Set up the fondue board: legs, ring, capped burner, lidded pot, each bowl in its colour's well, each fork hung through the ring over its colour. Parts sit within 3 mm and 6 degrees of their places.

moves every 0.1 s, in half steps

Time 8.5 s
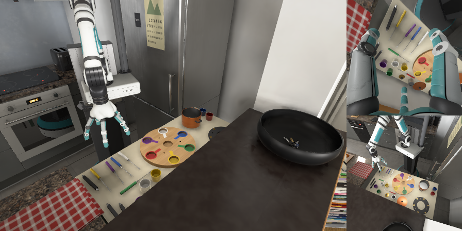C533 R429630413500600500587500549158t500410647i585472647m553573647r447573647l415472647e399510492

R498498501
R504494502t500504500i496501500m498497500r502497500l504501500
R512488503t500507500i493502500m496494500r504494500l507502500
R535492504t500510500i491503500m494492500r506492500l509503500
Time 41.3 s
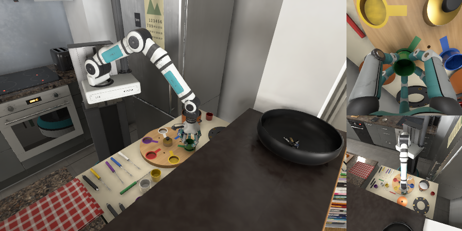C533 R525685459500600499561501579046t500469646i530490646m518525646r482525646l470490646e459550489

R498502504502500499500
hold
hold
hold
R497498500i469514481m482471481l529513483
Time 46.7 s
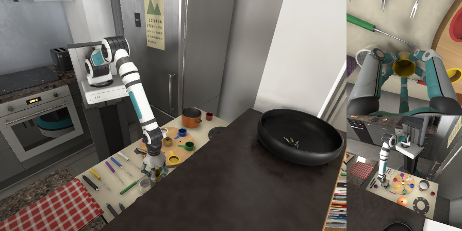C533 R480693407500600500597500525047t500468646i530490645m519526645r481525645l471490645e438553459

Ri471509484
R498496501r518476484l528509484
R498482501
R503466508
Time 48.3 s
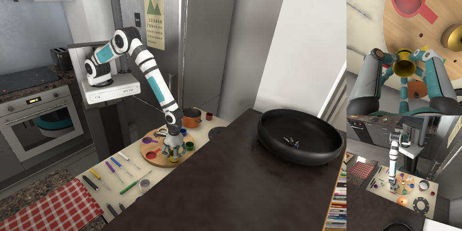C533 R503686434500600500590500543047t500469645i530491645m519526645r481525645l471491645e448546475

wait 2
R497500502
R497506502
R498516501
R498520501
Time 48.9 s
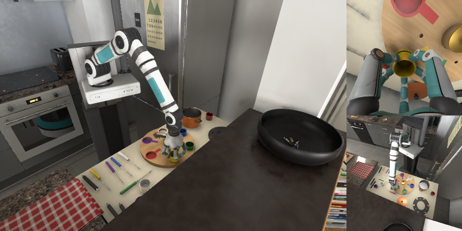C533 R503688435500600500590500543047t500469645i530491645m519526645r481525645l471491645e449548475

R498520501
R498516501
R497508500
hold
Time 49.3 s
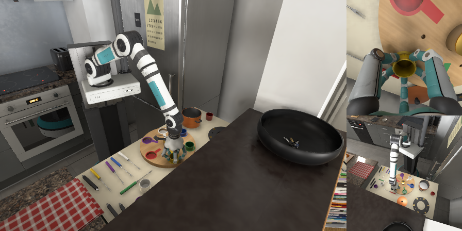C533 R503691435500600500590500543047t500469645i530491645m519526645r482525645l471491645e450550474

hold
hold
Rl528507484
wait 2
Rt500511495i484504493m490487493r510488493l515504493
R498498501t500501500i499500500m500499500r500499500l500501500
Rt500499500i501500500m500501500r500501500l499500500
hold
Rt500500499m500500499r500500499
Rt500499500i500499500l499500500
Rt500495500i504498500m503503500r497504500l495498500
R497494502t500489501i510496501m506508501r494509501l489496501
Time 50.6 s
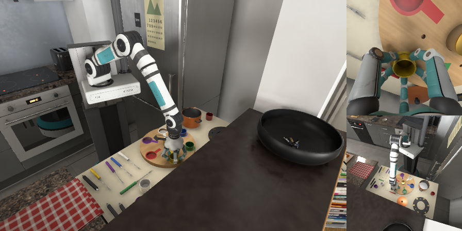C533 R503691435500600500590500543053t500465646i533489646m521528645r480528645l468490645e450550474

R496482501t500487501i514496501m508511501r492511501l487496501
R498468501t500490501m506509501r494509501l489497501
R509452506
R522442516500496500500l497499500
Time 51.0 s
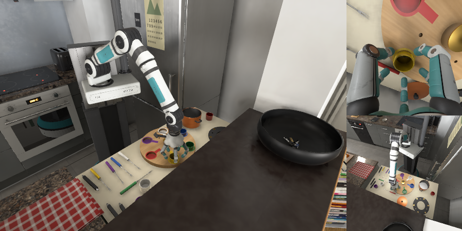C533 R504685435500600500590500543079t500452647i545486647m528538646r472538646l455486646e448546476

R547442537500490500500
R572450557500486500500
R587460570500484500500
R587468577500480500500
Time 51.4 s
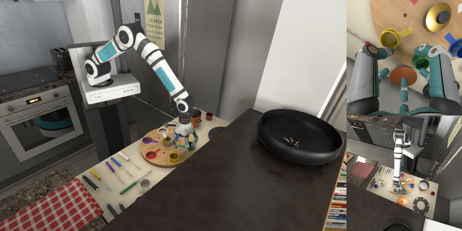C533 R518674446500600500586500552080t500452647i546485646m528539646r472539646l454485646e452544484

R583476583500480500500
R581480587500480500500
R579482591502478499500
R576486593502478499500
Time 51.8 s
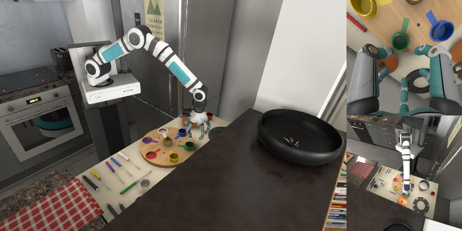C533 R537670465499600500576501565080t500452647i546485646m528539646r472539646l454485646e459548494

R571488597500478497500
R568492602500476497500
R563494605500476500500
R558498606500476500500
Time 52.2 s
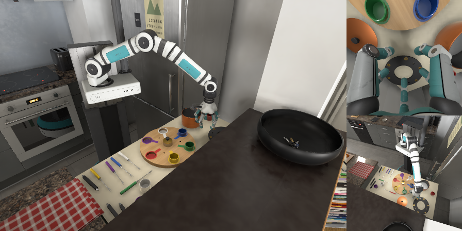C533 R553668488500600499563501578080t500452647i546485646m528539646r472539646l454485646e466555505

R551500609502476499500
R546504613502476499500
R538508616502476499500
R531514616500476497500
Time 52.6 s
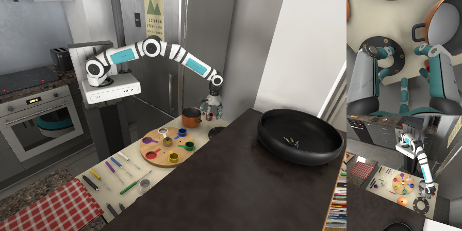C533 R564670513499600500548500588080t500452647i546485646m528539646r472539646l454485646e472564517

R522520618500476497500
R515526615500476500500
R506536602500480500500
R497544584502484499500
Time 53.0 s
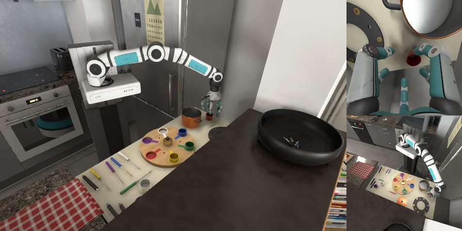C533 R569676538500600499531501595080t500452647i546485646m528539646r472539646l454485646e474575529

R495540551502490499500
R495530521
R495514506502498499500
hold
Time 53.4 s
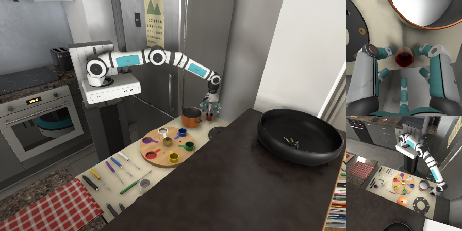C533 R568684545500600500527500596080t500452647i546485646m528539646r472539646l454485646e475580532

R497498500
R497498500
hold
hold
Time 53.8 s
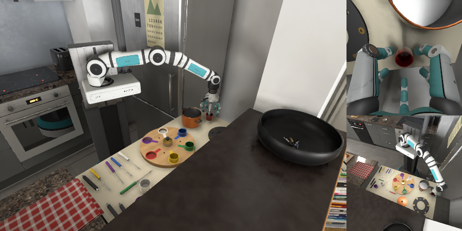C533 R569684545500600500526500596080t500452647i546485646m528539646r472539646l454485646e475580532

R497510500t500504500i497501500m498497500r502498500l503501500
R496522498t500507500i493502500m496495500r504495500l506502500
R496534498t500510500i490503500m494492500r506492500l509503500
R497536500t500511500i489503500m493491500r506491500l511503500
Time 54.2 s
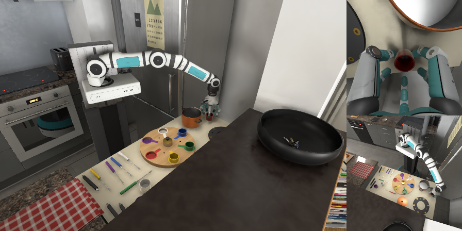C533 R568690545500600500526500596065t500460647i539488647m524533647r476533646l460487646e476584532

R496528501t500511500i489503500m493491500r506491500l511503500
R497514500499500498500t500511500i489503500m493491500r506491500l511503500
R497504500t500505500i495502500m497496500r504495500l506502500
Rt500499500i500500499m501500500r500501500l504502500
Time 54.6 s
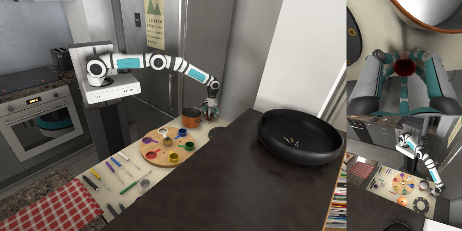C533 R569693545500600500526500596050t500468648i532490647m520527647r480527647l470490647e476587532

Rt500507497i492503497m495493497r504494497l506502497
Rt500517493i479507491m487481490r512483491l519506491
Rt500525488i468510483m480472482r519474483l529509483
R496496501t500526486i466510480m478471479r521472481l531510481
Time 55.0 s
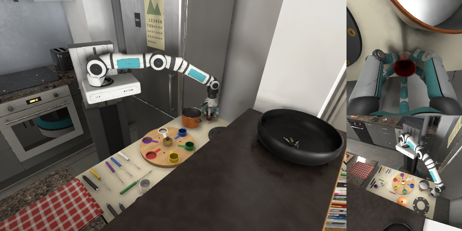C533 R569693545500600500526500596047t500470647i530491646m519526647r481525646l471491646e476588532

R496484501
R496466498m479471480
R495440479500504500500t500525487r521474481
R488420457500510500500
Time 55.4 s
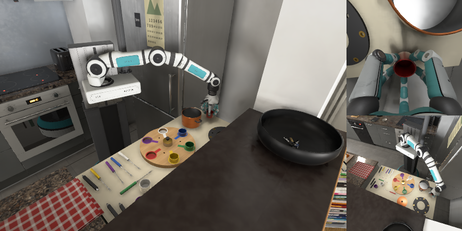C533 R568684542500600500529500596047t500470646i530491646m519526646r481525646l472491646e475581531

R476418431500516500500
R464430410500518500500
R455444402500520500500
R446454400500522500500
